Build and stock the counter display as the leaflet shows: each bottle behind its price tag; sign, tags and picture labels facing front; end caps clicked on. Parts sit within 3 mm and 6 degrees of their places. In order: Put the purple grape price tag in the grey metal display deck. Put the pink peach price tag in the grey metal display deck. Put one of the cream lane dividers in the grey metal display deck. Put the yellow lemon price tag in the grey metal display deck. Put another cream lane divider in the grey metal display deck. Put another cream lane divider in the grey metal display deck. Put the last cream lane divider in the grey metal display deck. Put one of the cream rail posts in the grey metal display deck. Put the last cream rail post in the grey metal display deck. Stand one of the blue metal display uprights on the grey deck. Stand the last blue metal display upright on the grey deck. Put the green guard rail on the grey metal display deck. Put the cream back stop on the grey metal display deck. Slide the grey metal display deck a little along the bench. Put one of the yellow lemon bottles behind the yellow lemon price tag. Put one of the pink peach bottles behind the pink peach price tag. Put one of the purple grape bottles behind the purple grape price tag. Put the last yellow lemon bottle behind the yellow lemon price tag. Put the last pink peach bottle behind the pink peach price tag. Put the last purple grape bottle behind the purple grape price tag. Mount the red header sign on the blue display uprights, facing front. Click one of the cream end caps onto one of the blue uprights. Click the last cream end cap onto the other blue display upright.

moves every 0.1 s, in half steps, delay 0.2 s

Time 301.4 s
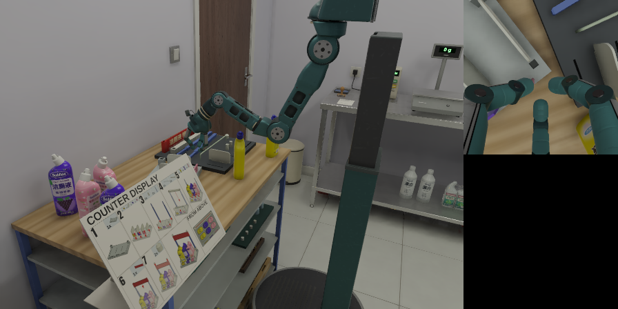C524 R469646597487597520597508521021t500482652i517510653m484509653e552617571

R559526580487508505500
R542534557489506501500
R522534533494504501500
R508522516
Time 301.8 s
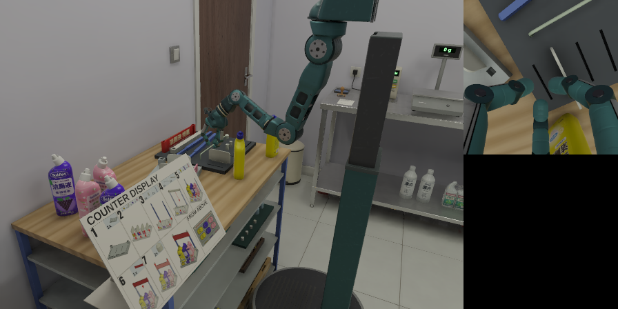C524 R483650614483598511598515514021t500482652i517510653m484509653e561619575

hold
hold
hold
R500518500
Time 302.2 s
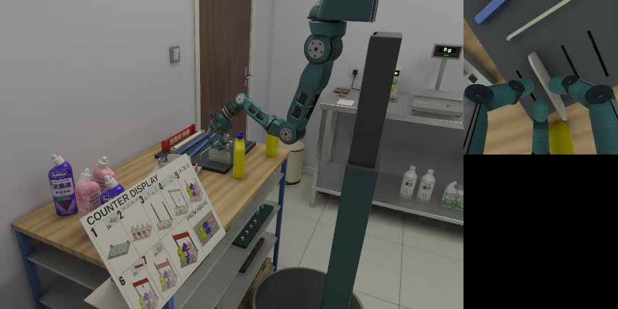C524 R486655619483598508598516512021t500482652i517510653m484509653e563619576

R500534500499500498500
R500538500
R498530501497502499500
R500518500
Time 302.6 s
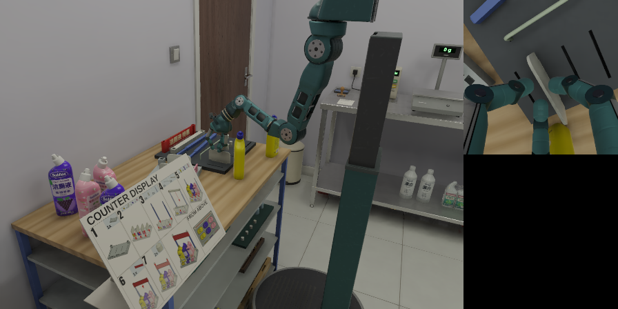C524 R486657619483598508598516512021t500482652i517510653m484509653e563619576

R500508500
hold
Rt500502501i497498500m503498500
Rt500504501i495497500m505497500
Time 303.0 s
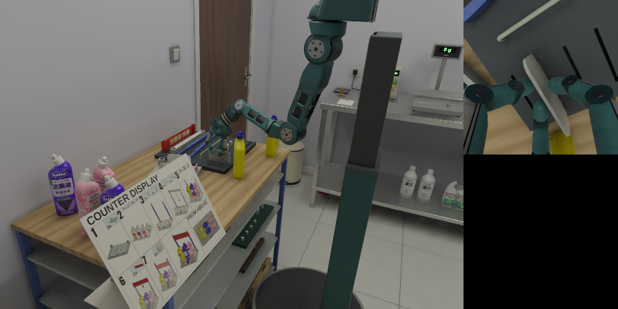C524 R486662619484598507598515511021t500482652i517510653m484509653e564619576

hold
Rt500506500i495497500m505497500
Rt500506500i495497500m505497500
Rt500506500i495497500m505497500
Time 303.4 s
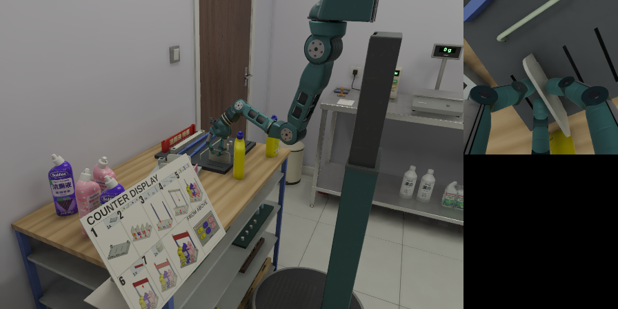C524 R486662619484598507598515511015t500484653i514508653m486508653e564619576

Rt500506499i499499499m506497499
Rt500503499i496498498m503498499
R500500500t500509495i486492492m512493493
Rt500516490i476486484m520488485
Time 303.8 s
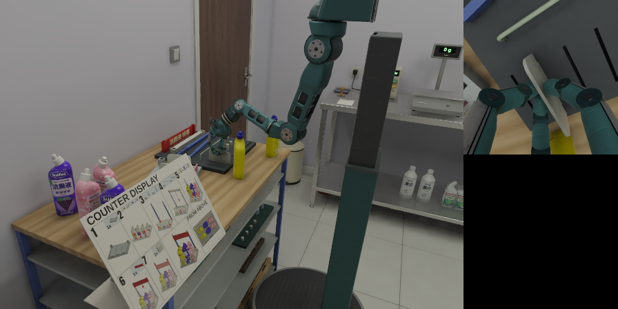C524 R486662619484598507598515511005t500490654i511506654m491505654e564619576

Rt500521486i471483477m526485478
Ri471483478m525486479
Rm524486480
Ri472484479
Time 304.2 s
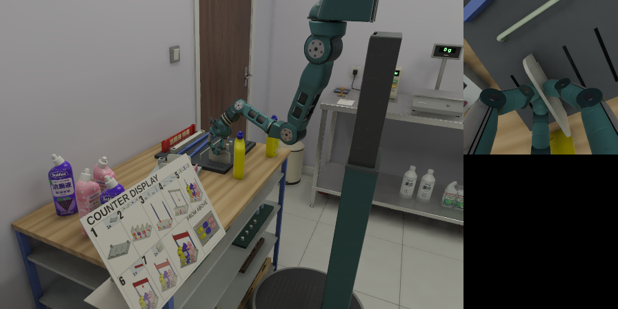C524 R486662619484598507598515511001t500493652i510506653m494504652e564619576

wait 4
R500498500
hold
R500496500
R500480500
R499460498
R487446489502498499500
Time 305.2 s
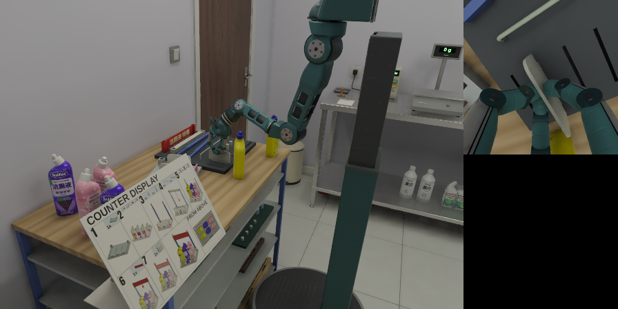C524 R486662619484598507598515511000t500493651i510506653m494503652e564619576

R473442476503496496500
R453444459503494494500
R437448445503492494500
R428452434503492494500
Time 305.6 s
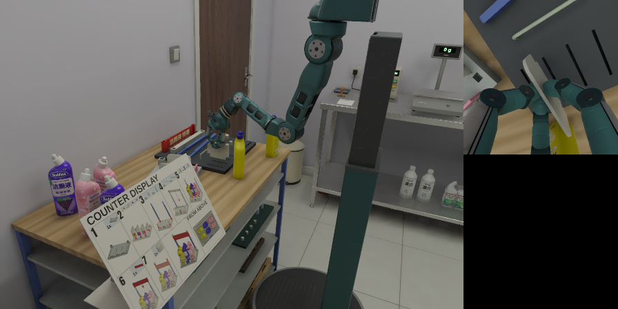C524 R484652616485599508598514512000t500493651i510506653m494503652e560619577

R427456430504492495500
R427462428503490501500
R430468424500488504500
R433478420499488507500
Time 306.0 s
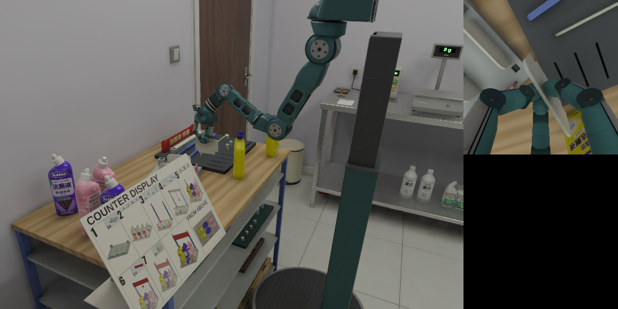C524 R470642604489599510598509518000t500493651i510506653m494503652e549615577

R432486416498488508500
R436496414496490509500
R439504410495490507500
R443514410496490505500
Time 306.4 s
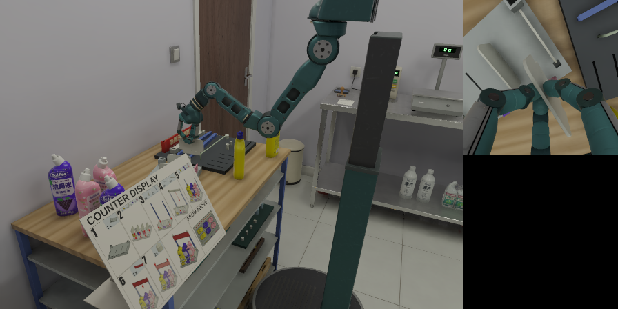C524 R457637590485598509596512525000t500493651i510506653m494503652e539611573

R445524409496492502500
R449536414497494499500
R453544416496494497500
R461552428
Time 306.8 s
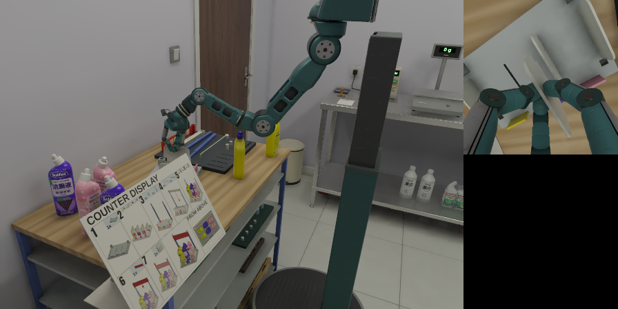C524 R443640569481598505593516532000t500493651i510506653m494503652e533608567

R471552445499496498500
R486550469
R494540489
R500524500
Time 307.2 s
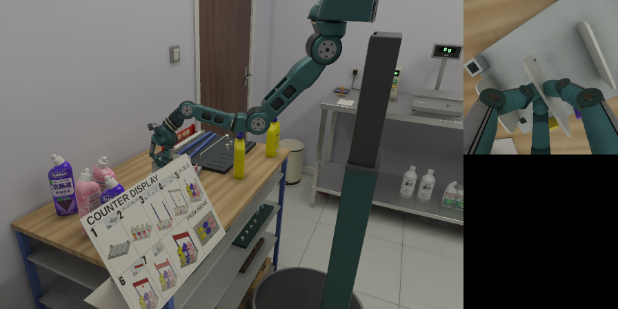C524 R435650554483599503593514535000t500493651i510506653m494503652e527603561

R501508502
hold
hold
hold
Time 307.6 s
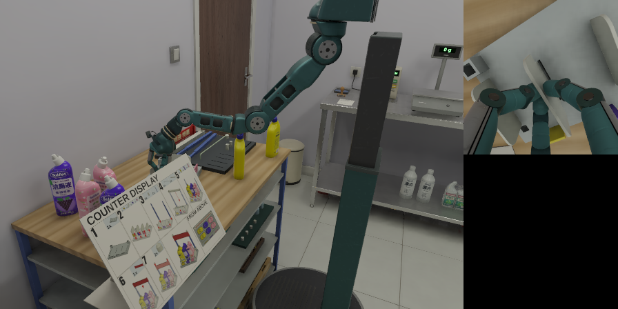C524 R434655553483599503592515535000t500493651i510506653m494503652e526603560

R498504501503502494500
R497506499508502489500
R496506497507502492500
hold
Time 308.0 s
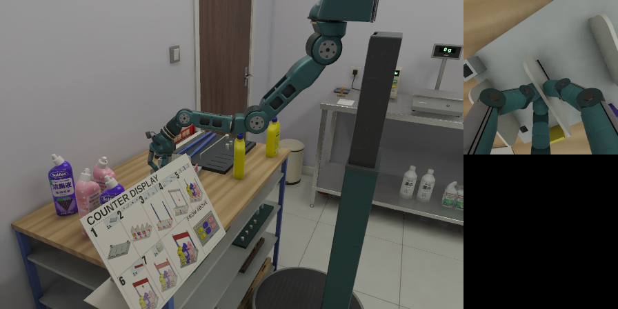C524 R434656553486599505593512535000t500493651i510506653m494503652e525602560

R502504499
R502502499
R501502502
R499502503
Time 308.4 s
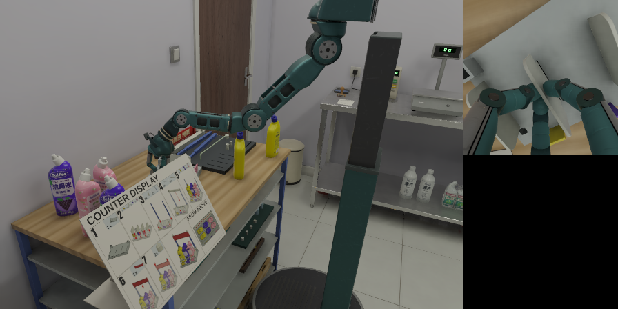C524 R434657553488599507594509534000t500493651i510506653m494503652e523600559

R496502502
R497502499
R500504500501500502500
R504506500501500506500
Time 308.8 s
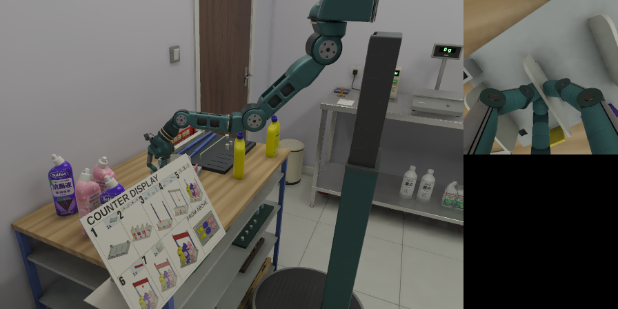C524 R433658553488599507593509534000t500493651i510506653m494503652e523600559

R506508499501500506500
R506508499500500504500
R502508499
R500512500
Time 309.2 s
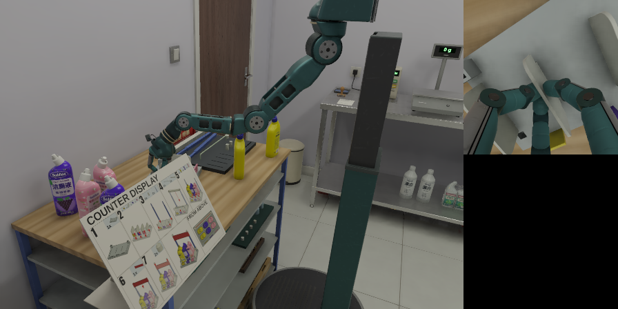C524 R434659553485599508593511535000t500493651i510506653m494503651e525602559

R500512500
R500510500
hold
hold
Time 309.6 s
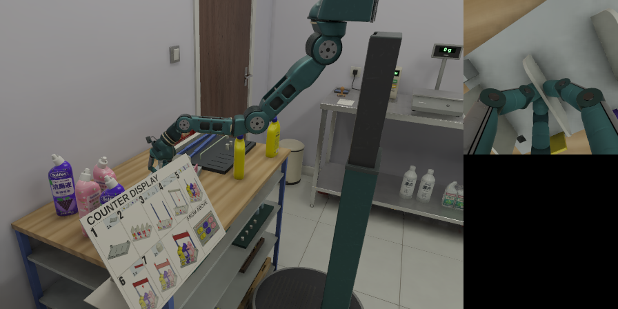C524 R434661553485599508593512535000t500493651i510506653m494503651e525602559

Rt500518488m523487481
Rt500511492i480488485m516491487
Rt500498498i494497495m501499496
Rt500489501i505503499m491505501
Rt500488502i507504500m489506502
Rt500488503i507504501m488507503
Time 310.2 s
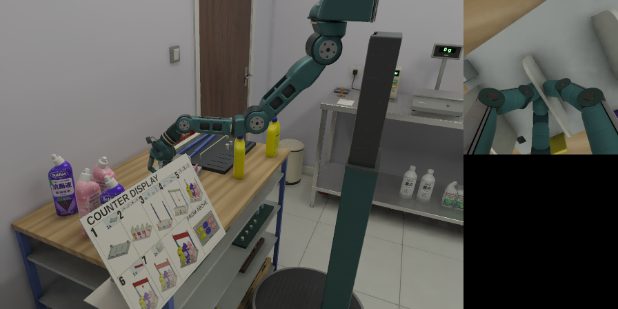C524 R434661553485599508593512535001t500492651i510506652m494504651e525602559

Rt500495501i504503501m493504502
R500500500501500502500t500499500i501501500m498501500
Rt500501500m501499500
hold
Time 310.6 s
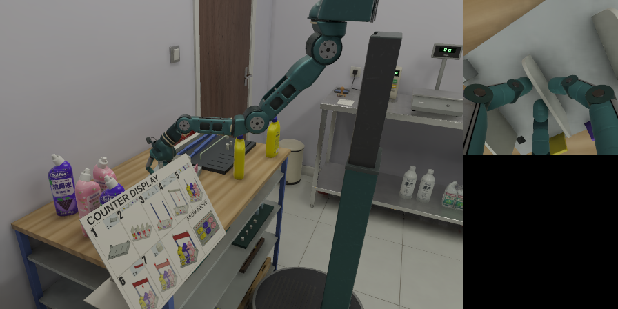C524 R434661553485599508593512535023t500480653i517510653m482510653e525602559

R500498500t500501500
hold
R500496500
R500478500
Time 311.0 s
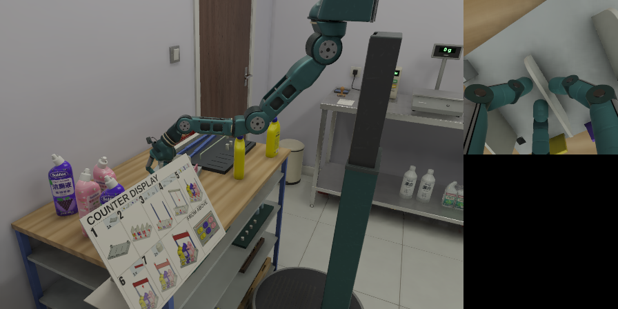C524 R434662553484598508593512535022t500481653i517510652m483510653e526602559

R501458502t500499500i501501500m499501500
R504452516498498496500
R510456536497498490500
R518466563497496486500
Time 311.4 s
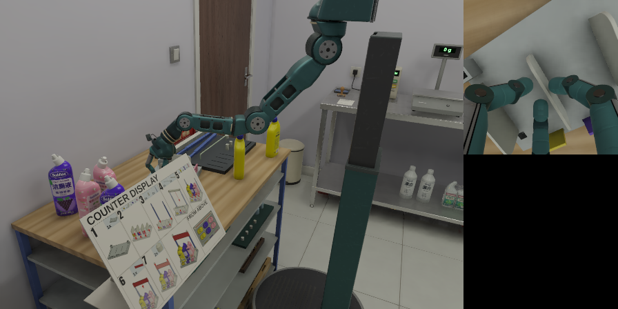C524 R434657553484598508593513535022t500481653i517510652m483510653e526603559

R527478588494494480500
R531486606493492479500
R534490611490490478500
R539494611490490481500
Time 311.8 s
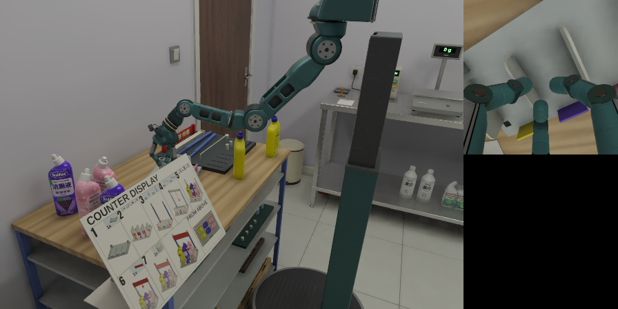C524 R438650564493600505593505537024t500480653i518510652m482510653e524601565

R542496609489490483500
R547498604490490485500
R550500602492490489500
R556502601493492495500
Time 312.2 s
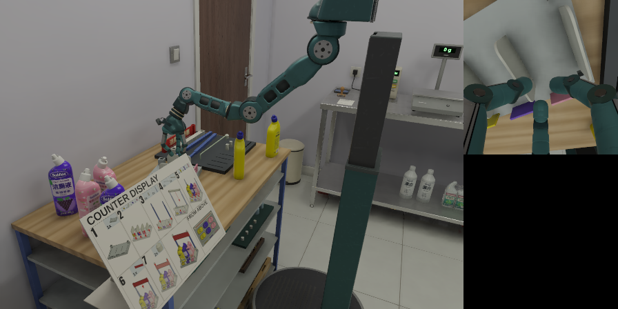C524 R447649587506600497590496543024t500480653i518510652m482510653e522597578

R562504599495494498500
R567508596498494501500
R570510592501494502500
R570510589502494504500
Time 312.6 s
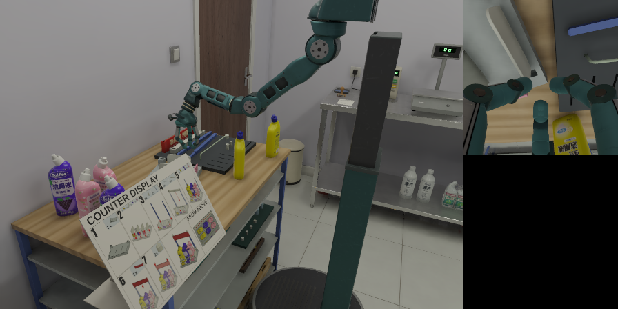C524 R458649607511599492587494549024t500480653i518510652m482510653e526596590

R569510590503494505500
R570514589505494504500
R572514588505494504500
R572514588505494504500
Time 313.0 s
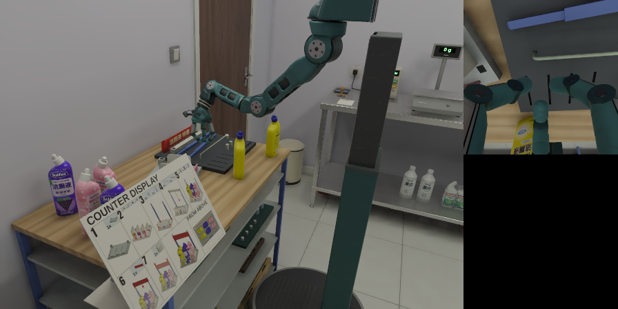C524 R473651626508599493585497553024t500480653i518510652m482510653e535599598

R571516587503494505500
R567520582504494507500
R561524572506494506500
R545530551
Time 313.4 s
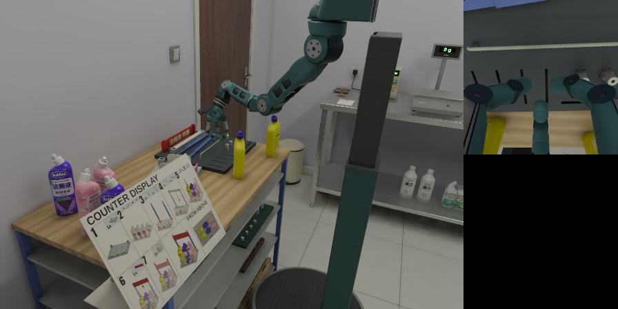C524 R488654644505600496582498556024t500480653i518510652m482510653e543599606

R524532528503498501500
R508522511
R502508504
hold
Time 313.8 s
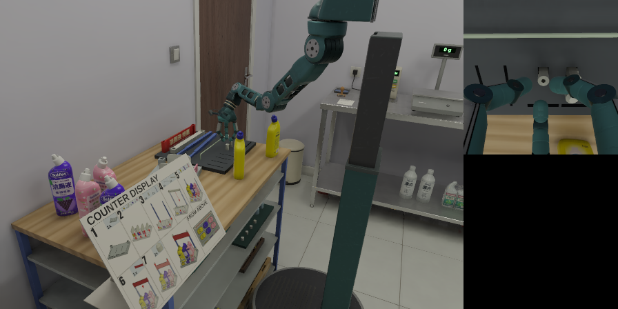C524 R497660655501600499581500559024t500480653i518510652m482510653e547598612

hold
R500516500
R499534498501500502500
R499538498
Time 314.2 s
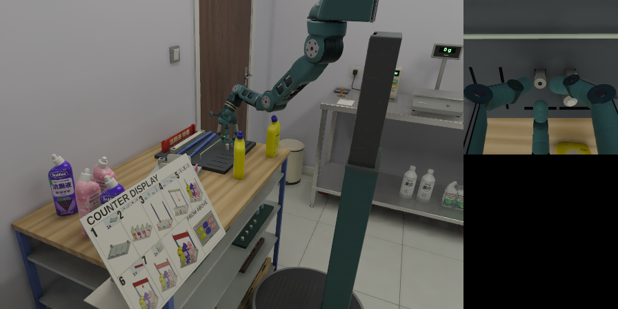C524 R497661656501600499581499559024t500480653i518510652m482510653e547598612

R499532498
R500518500
hold
hold
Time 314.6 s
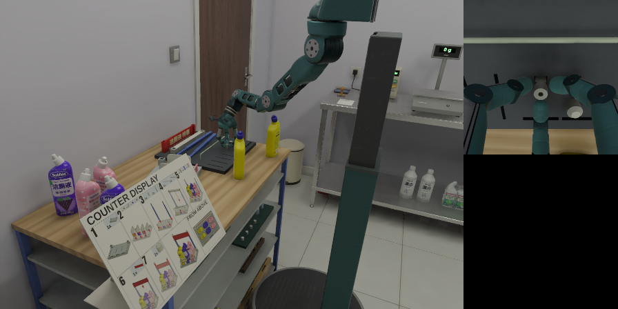C524 R497668656501600499581500559024t500480653i518510652m482510653e547597613

Rt500503500i498499500m503498500
Rt500505500i496498500m505497500
Rt500505500
Rt500505500i496498500m505497500
Rt500505500i496498500m505497500
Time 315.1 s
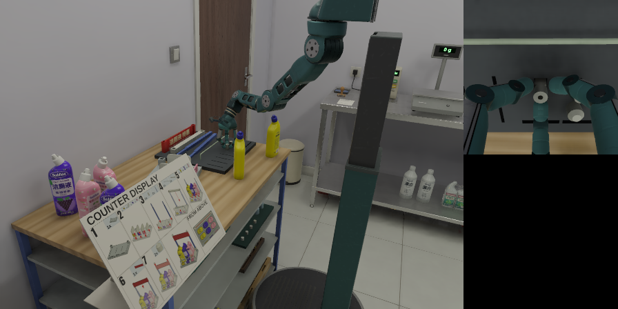C524 R497669656501600499581500559020t500482653i517510652m484509653e547597613

Rt500501500i496498500m501499499
Rt500505497i494497497m507496496
Rt500513493i484491490m517490489
Rt500519489i478487484m524486483
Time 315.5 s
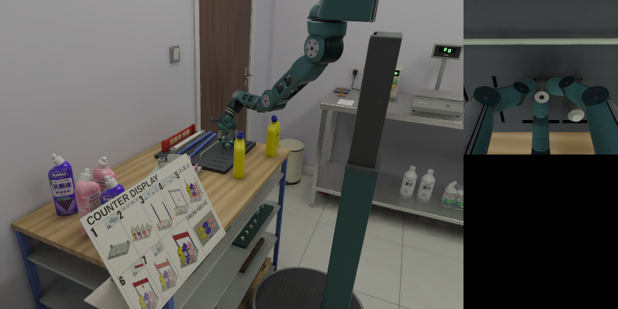C524 R497668656501600499581500559013t500486653i514508653m487507654e547597613

Rt500515492i482490488m519489487
Ri483490489m519489488
hold
hold
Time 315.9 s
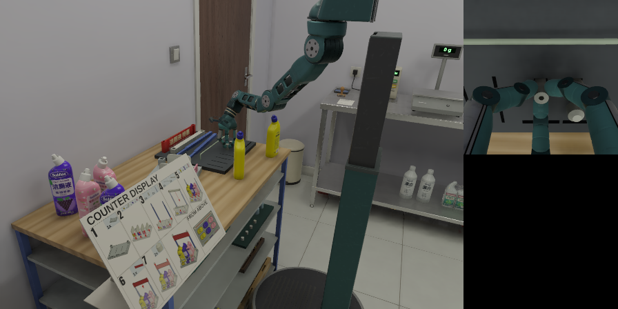C524 R497669656501600499581500559010t500487652i512507652m489506652e547597613

hold
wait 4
R500496500
R500478500
R499460498
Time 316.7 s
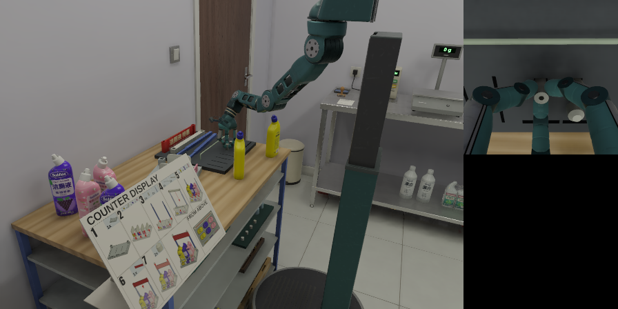C524 R497668656501600499581500559010t500487652i512507652m489506652e547597613

R492454484499498498500
R483460464497496495500
R468468436494492489500
R456476417492490486500
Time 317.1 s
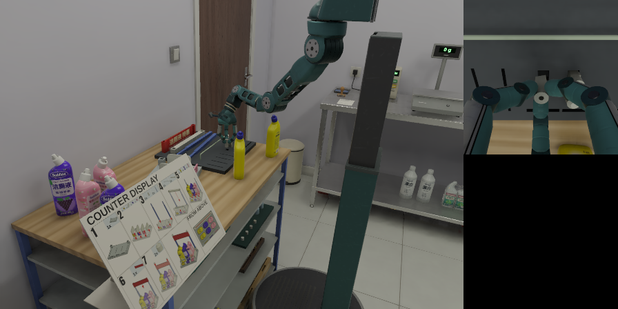C524 R496661654501600499580500560010t500487652i512507652m489506652e548599611

R449480405492490484500
R450484402492490484500
R451486399492490484500
R451486399492490486500
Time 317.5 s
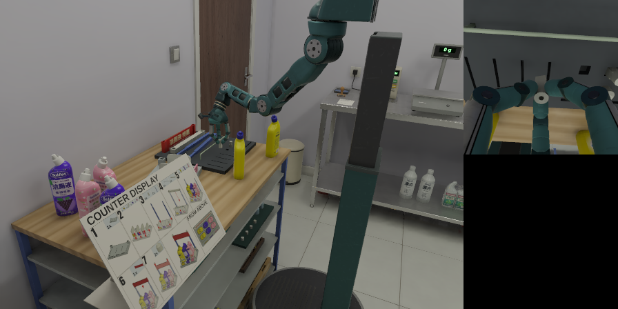C524 R488656637511599495576495565010t500487652i512507652m489506652e542600605

R450486398493490488500
R450488398493490488500
R453488398494490489500
R456488397495492491500
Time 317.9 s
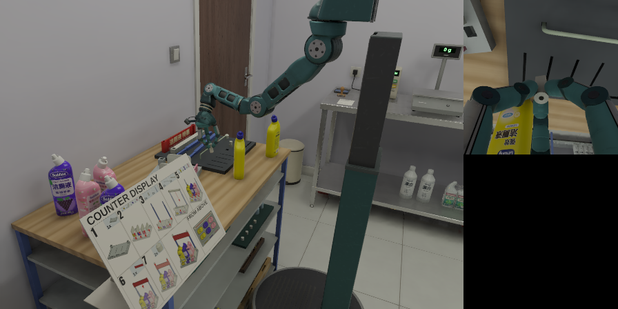C524 R479653619521598492571491570010t500487652i512507652m489506652e533599597

R460490395497494495500
R463492393498494496500
R468492393501494502500
R471494391501496506500
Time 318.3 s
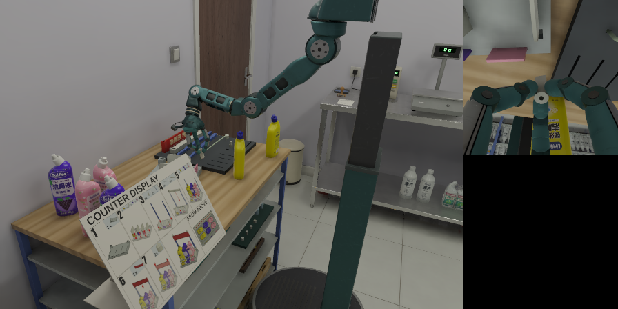C524 R469651594528596491565488575010t500487652i512507652m489506652e525597588

R476496391501498511500
R477496390502498512500
R481496388503498514500
R481496388504498516500
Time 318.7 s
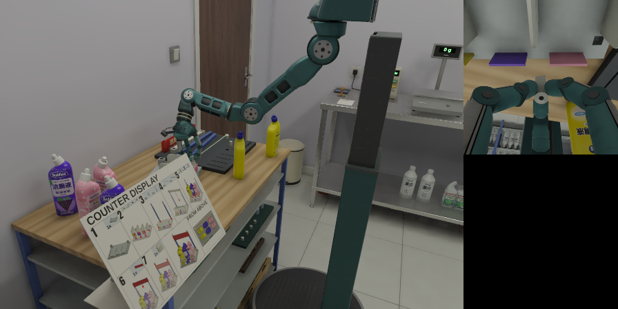C524 R462650572524597493564490576010t500487652i512507652m489506652e524599577

R484498389502500517500
R484500389502500517500
R485504390505500518500
R485510395505500518500
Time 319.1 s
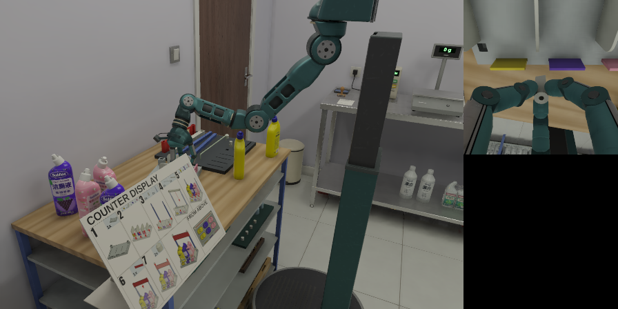C524 R458649549513599496564495577010t500487652i512507652m489506652e526603565

R489522415503500514500
R494532438504498512500t500515491i482489488m519488487
R496540468t500514492i483490489m518489488
R499540489m518488488
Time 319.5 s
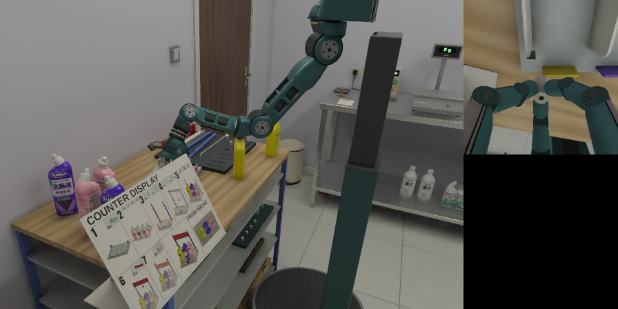C524 R455653529502600499564499577010t500487652i512507652m489506652e529605555

R500524500m518488489
R501508502m518488489
Rm518488489
Rm518488488
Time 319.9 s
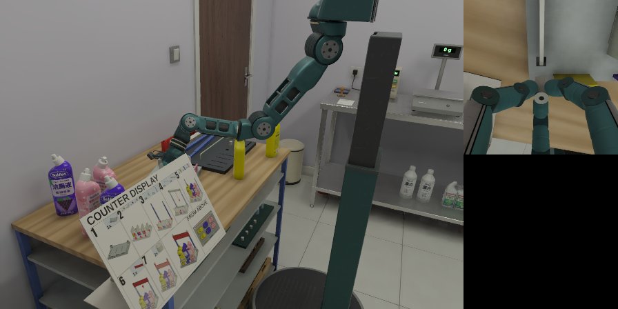C524 R454659527501600500563499577010t500487652i512507652m489507652e530605553

R500500500500502500500
R496504500500504500500
R492506502500508500500
R489506501499508498500
